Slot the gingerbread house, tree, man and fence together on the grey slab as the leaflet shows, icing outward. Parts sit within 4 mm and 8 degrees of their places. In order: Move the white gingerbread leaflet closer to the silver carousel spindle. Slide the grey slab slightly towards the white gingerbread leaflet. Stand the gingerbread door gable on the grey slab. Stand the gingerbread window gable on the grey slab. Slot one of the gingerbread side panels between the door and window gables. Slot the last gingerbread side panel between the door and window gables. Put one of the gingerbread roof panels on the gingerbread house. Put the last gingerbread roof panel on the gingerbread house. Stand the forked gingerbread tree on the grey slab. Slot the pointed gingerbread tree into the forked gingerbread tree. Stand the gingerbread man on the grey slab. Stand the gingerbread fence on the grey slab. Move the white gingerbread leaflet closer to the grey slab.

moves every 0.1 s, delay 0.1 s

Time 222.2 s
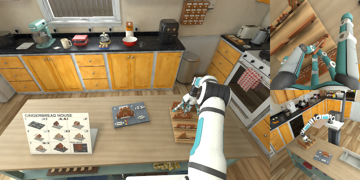C543 R601699409485597480504520598003t500490646i600467640m506507647r495507647l406470643e579587338

R488472490499496500500l503501502
R476471489500490500500
R463475494500483501500
R456481500499476501500
R458487503499473501500
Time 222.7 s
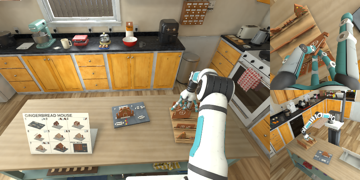C543 R591686406488597478488521597003t500491646i600467640m506507647r494507647l410471645e573575335

R463492504499471502500r515477480l499500499
R467494505500471502500
R468494506500471502500
R468495506500471502500m486481483l501500500
R468497506500471502500
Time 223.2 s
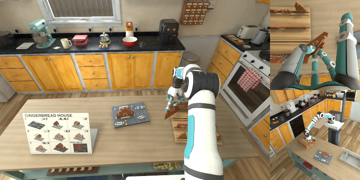C543 R571681409499596473439520577003t500491646i600467640m506507647r494507647l410471645e560573336

R468497506500471501500
R468497506500471501500
R468498507500471502500
R468499507500471502500
R469499507500472502500
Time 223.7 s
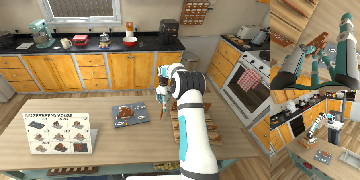C543 R554680413511596476407518532003t500491646i600467640m506507647r494507647l411471645e549573337

R469499507500472502500
R469499507500471501500
R469499507501471501500
R469500507501471502500m486482484r516477479
R470500508500471502500
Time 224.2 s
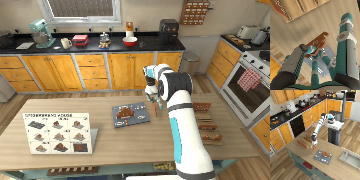C543 R536680417520597484404516478003t500491646i600467640m506507647r494507646l411471645e539574336

R470501508500471502500
R470501508500471502500
R470501508500471502500
R470501507500471502500
R470501508501471502500
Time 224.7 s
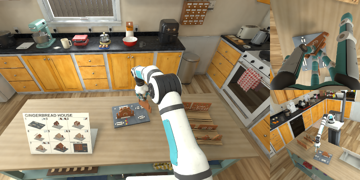C543 R519681422522597496430513430003t500491646i600467640m506507647r495507646l411471645e530576336

R471502508501471502500
R471503508500471502500
R470503509500471501500
R469504509501471502500
R465505510501472502500t501526480m487482485r516476478
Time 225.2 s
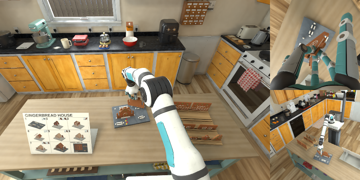C543 R502683428519598507478511403003t500491646i600467640m506507647r495507646l411471645e523580336

R460507512500474502500
R460510512500479501500
R465512511501486501500
R475514508501493501500
R487514504500497501500
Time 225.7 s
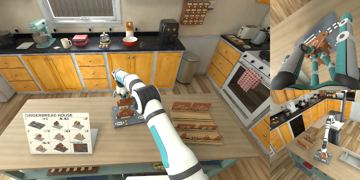C543 R481689434512598514521511403003t500491646i600467640m506507647r495507646l411471645e515594338

R495511501500499501500
hold
hold
hold
hold
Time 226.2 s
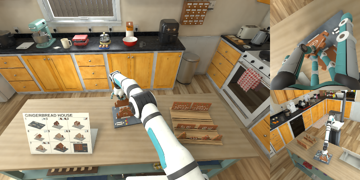C543 R477694436511598514523511403003t500491646i600467640m506507647r495507646l411471645e513601339

hold
Rt501526481m487483486r516475477
hold
R503498498
hold
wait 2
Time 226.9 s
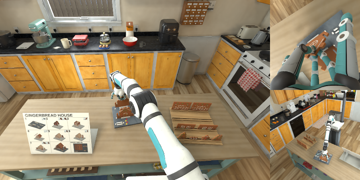C543 R477694435511598514523511403003t500491646i600467640m506508647r495507646l411471645e513601339

hold
R503499500497500499500
R504499500494500499500
R503502499495499499500
R502503499
R501503498500500500500
